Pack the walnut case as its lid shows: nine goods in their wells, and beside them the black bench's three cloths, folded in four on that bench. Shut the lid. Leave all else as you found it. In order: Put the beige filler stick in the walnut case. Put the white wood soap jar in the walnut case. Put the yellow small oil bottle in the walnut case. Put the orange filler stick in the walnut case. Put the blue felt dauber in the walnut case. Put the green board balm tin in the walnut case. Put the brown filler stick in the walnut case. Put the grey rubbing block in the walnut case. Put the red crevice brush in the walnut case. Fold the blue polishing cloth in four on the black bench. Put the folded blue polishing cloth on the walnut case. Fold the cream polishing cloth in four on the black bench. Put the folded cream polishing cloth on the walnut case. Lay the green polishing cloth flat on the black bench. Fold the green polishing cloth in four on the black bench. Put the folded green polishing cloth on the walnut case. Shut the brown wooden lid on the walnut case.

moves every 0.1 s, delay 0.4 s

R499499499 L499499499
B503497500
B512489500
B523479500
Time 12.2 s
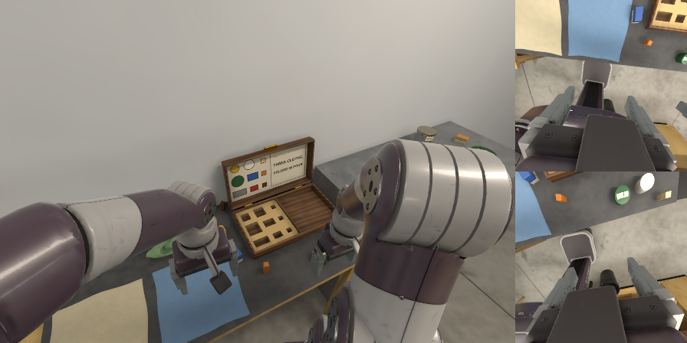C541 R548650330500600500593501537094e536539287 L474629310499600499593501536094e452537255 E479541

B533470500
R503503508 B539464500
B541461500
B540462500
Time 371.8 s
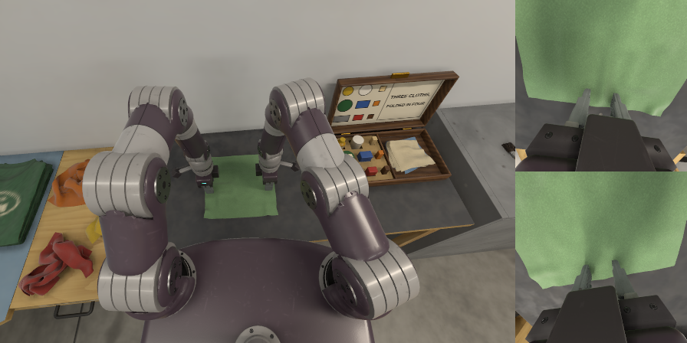C560 R510709355501600500493500600039e518585334 L455708351500600499508499400039e455585330 E500560

R500503499500500500500
hold
R500503499500500500496 L500503499500500500496
hold
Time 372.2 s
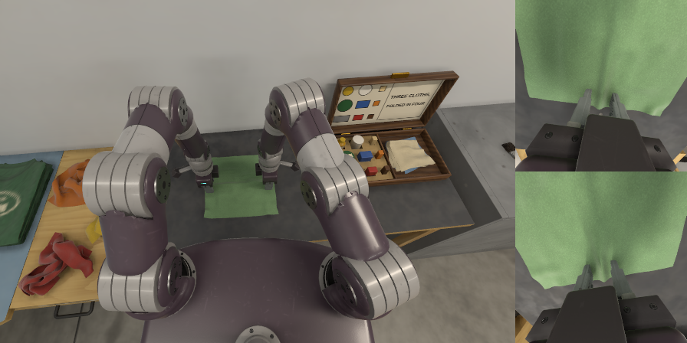C560 R510709355501600499493501600035e518585334 L455708351500600499508499400035e455585330 E500560

hold
hold
R501503498500500500496 L500503499500500500496
hold
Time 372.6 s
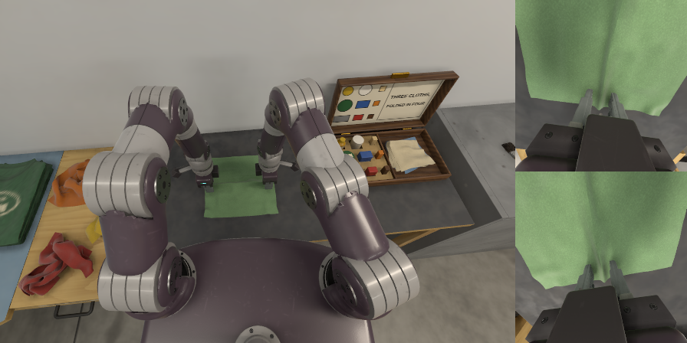C560 R510709355501600500493501600032e518585334 L455708351500600499508499400031e455585330 E500560

hold
hold
hold
hold
R500503498499500500494 L500503498500500500494
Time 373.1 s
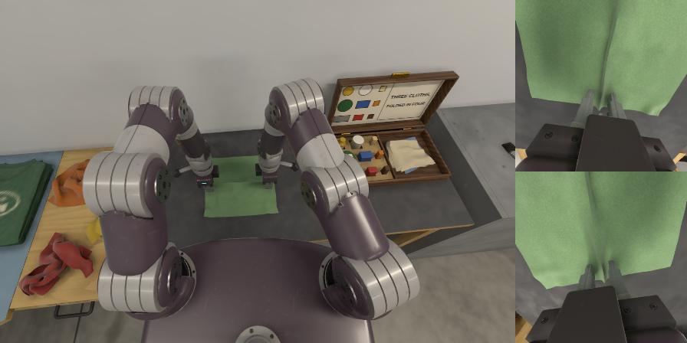C560 R510709355501600500493500600028e518585334 L455708351500600499508499400028e455585330 E500560

hold
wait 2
R501503499500500500495 L501503499500500499495
hold
hold
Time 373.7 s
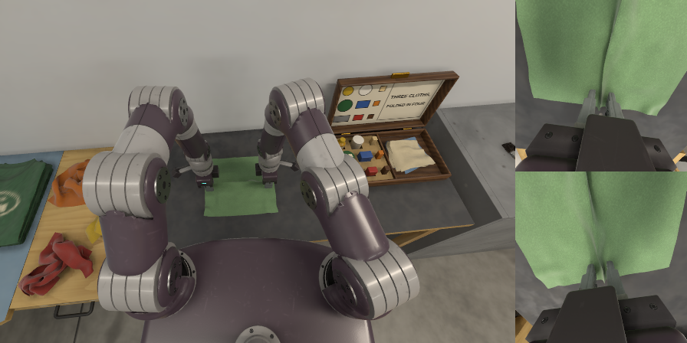C560 R510709355501600499493501600022e518585334 L455708351500600499508499400022e455585330 E500560

hold
R501503498500500500495 L500503499500500500495
hold
hold
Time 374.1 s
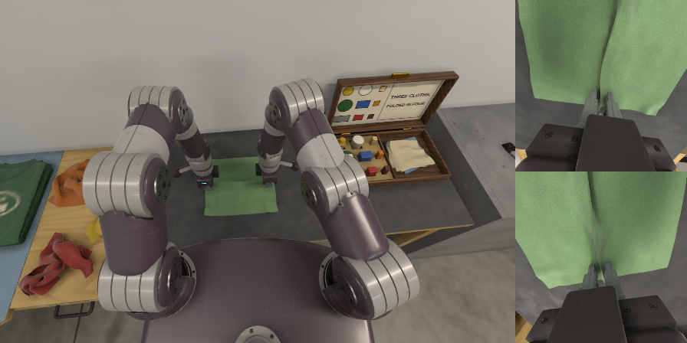C560 R510709355501600499493501600017e518585334 L455708351500600499508499400017e455585330 E500560

R501503499499500500500
R501503499499500500496 L500503499500500500496
hold
hold
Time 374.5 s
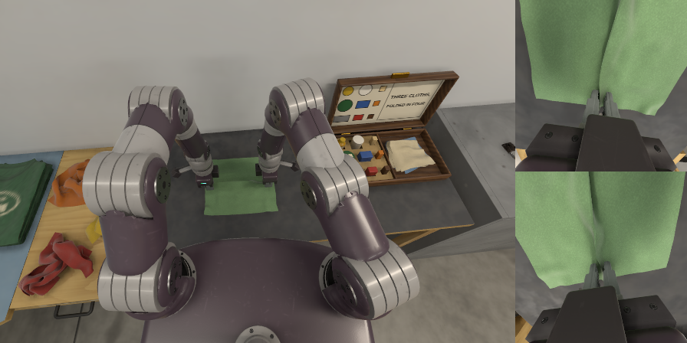C560 R510709355501600500493500600013e518585334 L455708351500600499508499400013e455585330 E500560

hold
R501503498500500500497 L501503498500500500497
hold
R500503498500500500504
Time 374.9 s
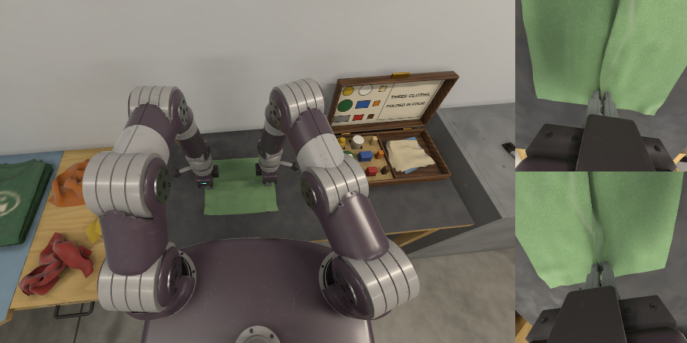C560 R510709355501600499493501600008e518585334 L455708351500600499508499400009e455585330 E500560

hold
R501503498499500500495
hold
hold
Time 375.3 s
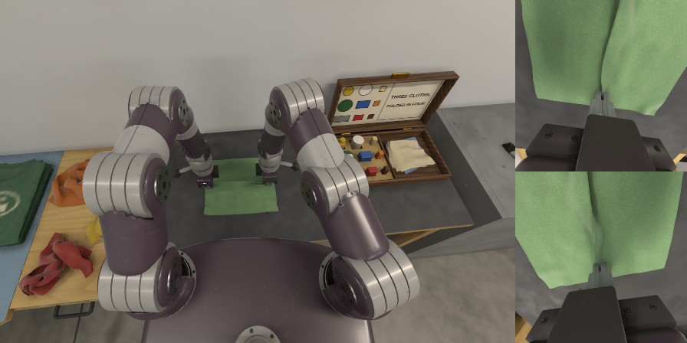C560 R510709355501600500493500600003e519585334 L455708351500600499508499400003e455585330 E500560

hold
hold
hold
hold
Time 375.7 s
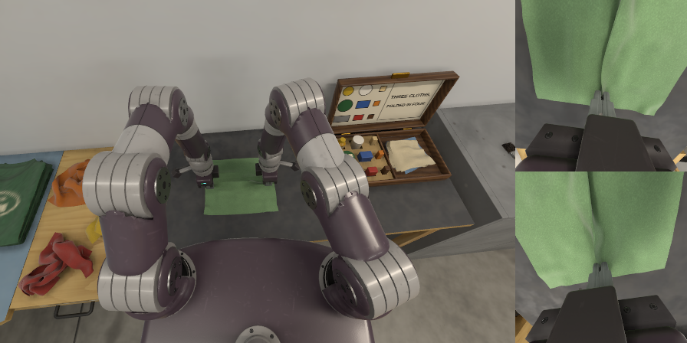C560 R510709355501600499493501600002e519585334 L455708351500600499508499400003e455585330 E500560

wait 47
R501495498500500500500 L500496499
R501488498 L500489499
R500483499501500500500 L501483499
R500481498 L501480498501500500500
R501479497501501500500 L501479499501501500500
R501478497 L500478500
R501476498500501500500 L500476501500501500500
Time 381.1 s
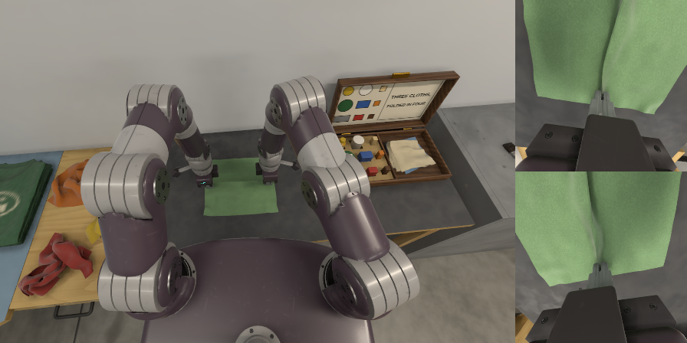C560 R510707354501600499493501600002e519583332 L455706350500600499508499400003e455583328 E500560

R500474498499502500500 L500474501500502500500
R500474495 L500473501
R499475493500502500500 L499474502499502500500
R497478490500507500500 L498478503499507500500
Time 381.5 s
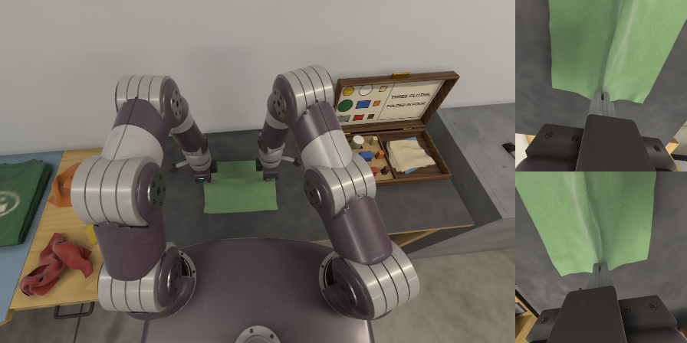C560 R510698354501600501494499600002e520575329 L455697351500600500507500400003e455575325 E500560

R495480487500511500500 L497480504500511500500
R493481484500513500500 L497482505500513500500
R492482481500514500500 L496482506500514500500
R492484480499514500500 L496484506500514500500
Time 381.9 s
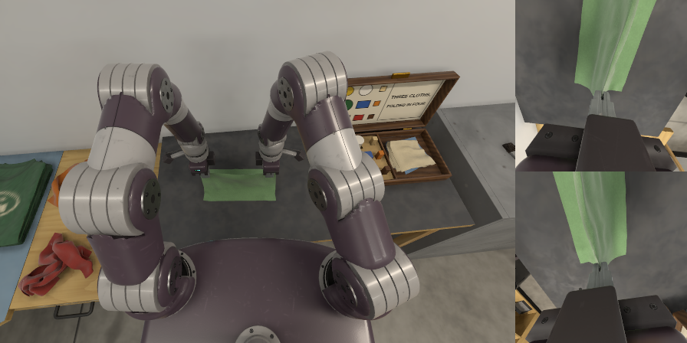C560 R510687352501600501497499600002e521565325 L455686352500600500504500400003e454566321 E500560

R491486480499514501500 L497486507500514501500
R490490481500514501500 L498491506500514501500
R489494482500514500500 L499495505500514500500
R488497482499514500500 L500496505500514500500
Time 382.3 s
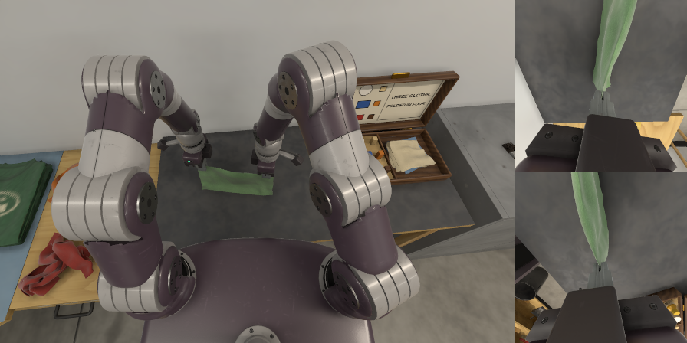C560 R507678345501600501518499598002e520556316 L453677355500600500483500402003e453560317 E500560

R488499482499513500500 L500497504500513500500
R487500483500514501500 L500498504500513500500
R487500483500514501500 L501499504501514500500
R487500482499514501500 L502500504501514501500
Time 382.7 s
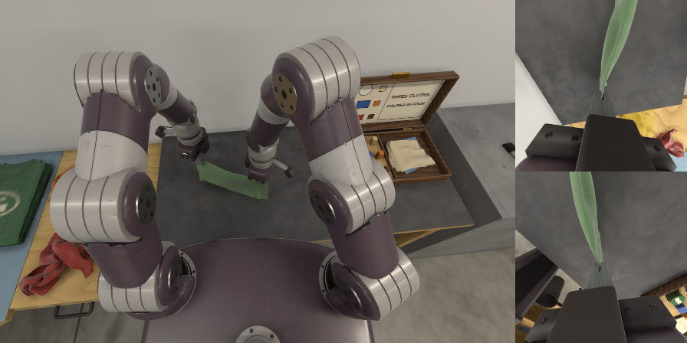C560 R503675338501600501536499593002e517553312 L452674357500600500464500407003e453560317 E500560

R488500482499514500500 L502501504500514501500
R490501485500514500500 L502502505500514500500
R493503489500512501500 L503502505500512500500
R497507494500509501500 L506506507500509500500
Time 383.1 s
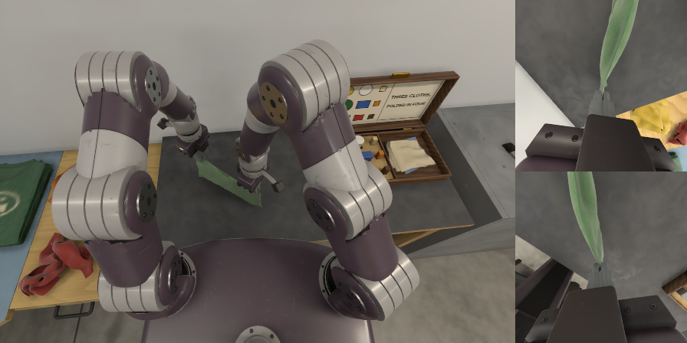C560 R496674330501600500557499582002e512552307 L452674360500600500444500417003e453560318 E500560

R502510499500505500500 L509510510501505500500
R508513505 L511512511
R512516509 L513514511
R514516511 L514516511500500500500
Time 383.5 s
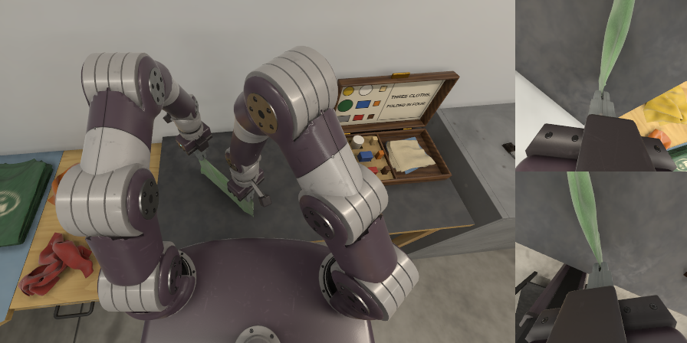C560 R492676324501600500572499570002e509553305 L453675362500600500429500430003e454563321 E500560

R514516511 L513516510
R513516511 L513516510
R513516510 L514516511
R513516511 L514515511
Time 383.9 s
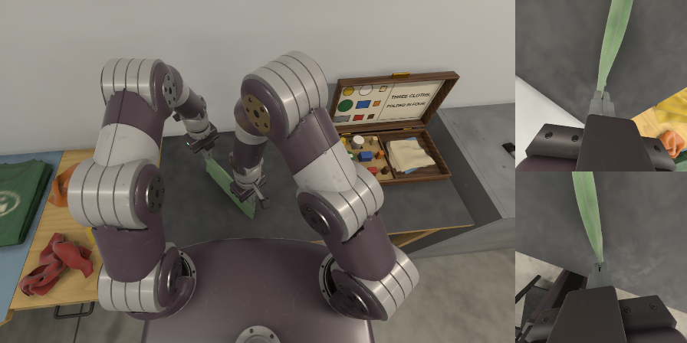C560 R495681327501600499574500568002e509557310 L457680367500600500427500432003e456568324 E500560

R514516511 L514516510
R514515511 L513516510
R513516511 L513516511
R513516511 L513516511
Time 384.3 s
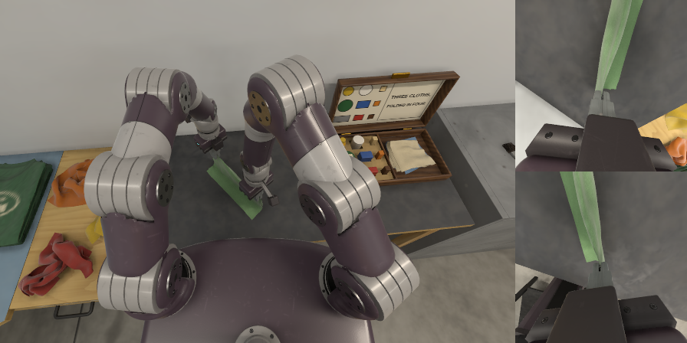C560 R500689332501600499573500568002e510563316 L462688372500600500427499432003e459576329 E500560

R513515511 L513516510
R513515512 L514515510
R513515511 L513515510
R512514510 L512513510
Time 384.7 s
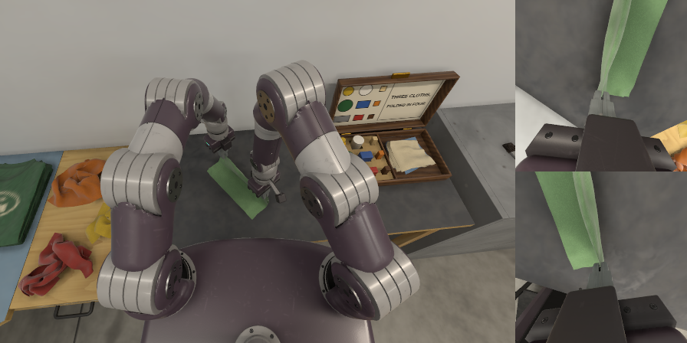C560 R506696337501600499573500568002e513570323 L468695377500600499427499432003e463584333 E500560

R510511508 L510511508
R509507506 L509507507
R508505506 L507505505
R507504506 L507503505
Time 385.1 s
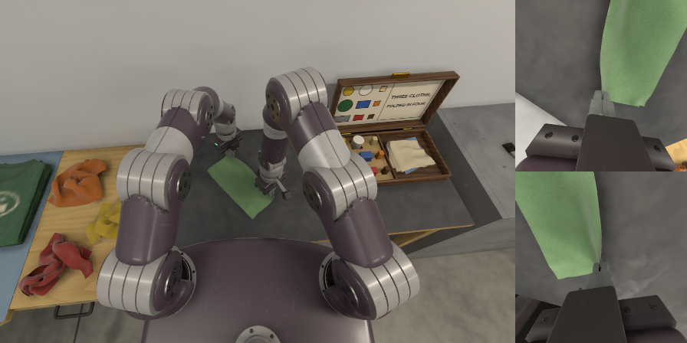C560 R511703342501600499574500568002e517577329 L473703382500600500427499432003e466594336 E500560

R506503506 L507503505
R505501503
R502500500
L500499499
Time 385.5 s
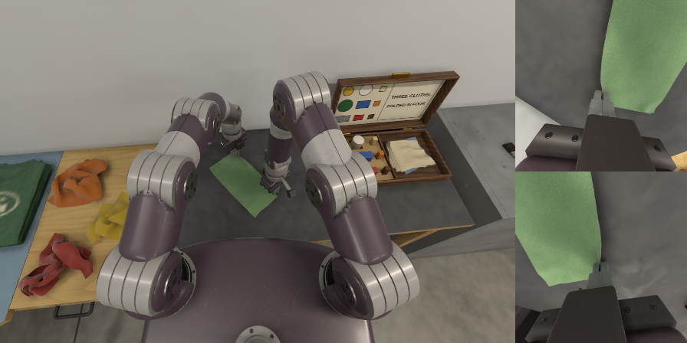C560 R515708345501600499573500568002e520581332 L477707386500600500427499432003e468600337 E500560

hold
R501500500500500500514 L501499500500500500514
R503500502 L503499502
R506499505500500500522 L506499504500500500525
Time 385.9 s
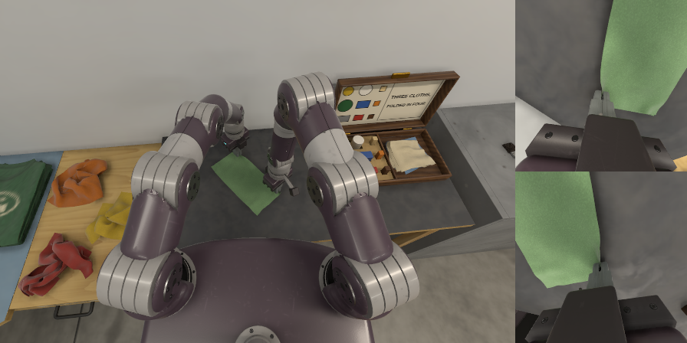C560 R517708347501600500574500568002e522582333 L479708387500600500427500432003e469602337 E500560

R508498506 L508498506
R508497506500500500511 L508497506500500500511
R507494506 L505495503
R505492505501499500500 L502492500501499499500
